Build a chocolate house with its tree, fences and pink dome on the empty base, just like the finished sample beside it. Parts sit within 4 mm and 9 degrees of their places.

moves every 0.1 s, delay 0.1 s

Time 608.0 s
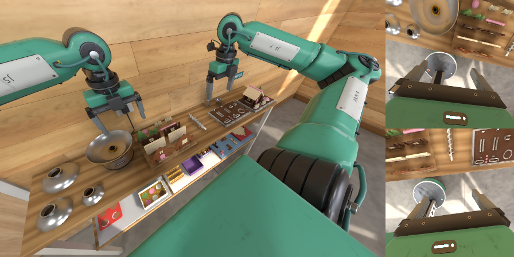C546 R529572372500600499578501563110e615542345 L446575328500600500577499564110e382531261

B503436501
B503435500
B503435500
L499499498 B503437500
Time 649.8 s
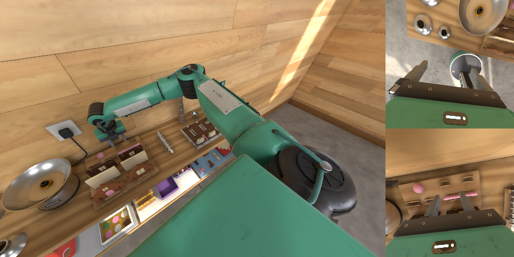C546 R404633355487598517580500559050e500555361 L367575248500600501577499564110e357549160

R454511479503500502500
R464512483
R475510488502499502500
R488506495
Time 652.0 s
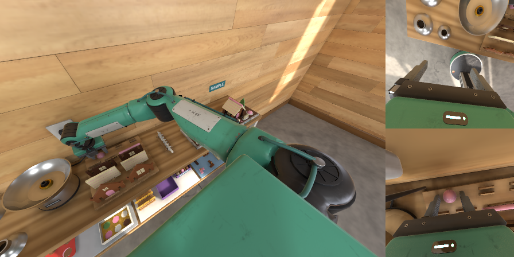C545 R381647346486597521580499560050e478567344 L367575248500600501577499564110e358549160

R501499500
R501499500500500500479
hold
hold
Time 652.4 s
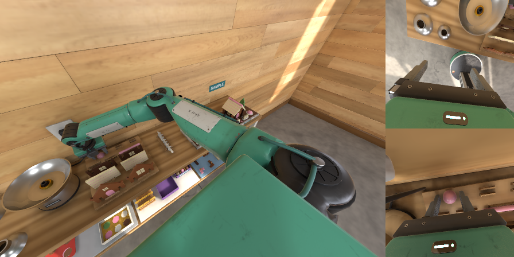C545 R381647347486597521580499560032e478567344 L367575248500600501577499564110e357549160

hold
R506495500
R513485500500502500500
R526477503500504501500
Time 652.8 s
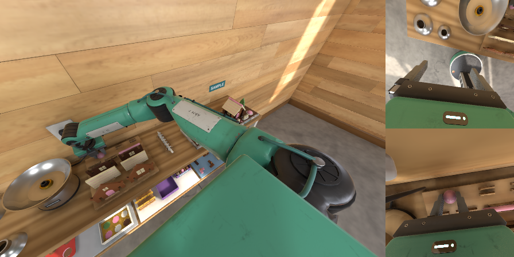C545 R382645347486597521580498560031e480565346 L367575248500600501577499564110e358549160

R540476508500505501500
R550479513500506500500
R553481515500507499500
R553483515500508499500
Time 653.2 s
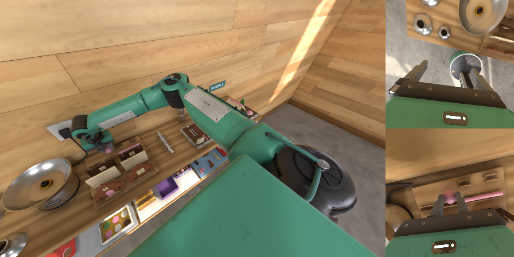C545 R399636350487596523585499553031e496556359 L367575248500600501577499564110e357549160

R553484515500508500500
R553485516499507500500
R554486517499507499500
R554487517500508499500e546487514
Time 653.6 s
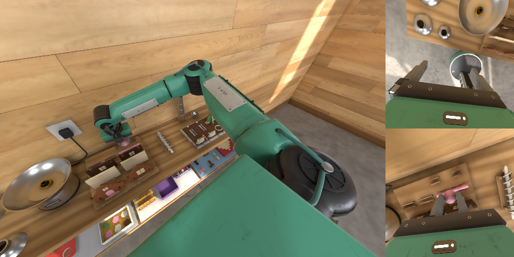C545 R421630357489597524590500544031e516550368 L367575248500600501577499564110e357549160

R553487516500508500500e546487511
R553487516500508500500
R554487517500508499500
R554488517500508499500
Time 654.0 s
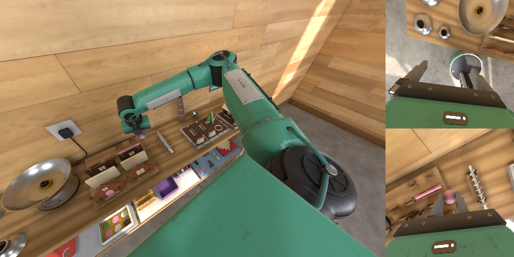C546 R440625363491596525594500534031e531546371 L367575248500600501577499564110e357549160

R553488517500507500500
R553488516500507500500
R553487516500508499500e552496496
R553488516500508499500e550497493
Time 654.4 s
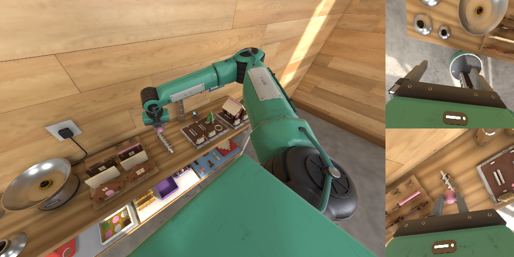C546 R465619370494596526597500522031e560544371 L366574248500600501577499564110e357549160

R552489517500508500500e551499490
R553491517500507500500
R553491516500507500500
R553493516500508499500
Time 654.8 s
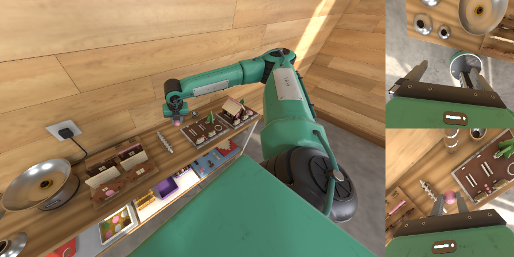C546 R484616377497597526599500513031e577544368 L366575248500600501577499564110e357549160

R553494517500508499500
R553497517500508500500
R553500516500508500500
R553504516501508499500
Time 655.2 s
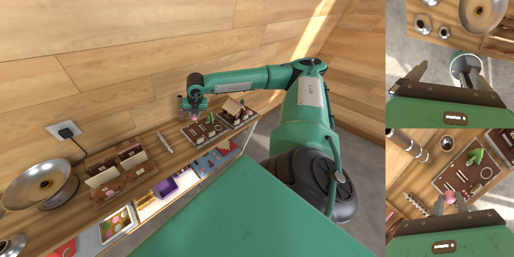C546 R507614384500597526600500501031e599549359 L366575248500600501577499564110e357549160

R552508516501507499500
R549515515500507500500
R546523514500507500500
R539532511500506500500
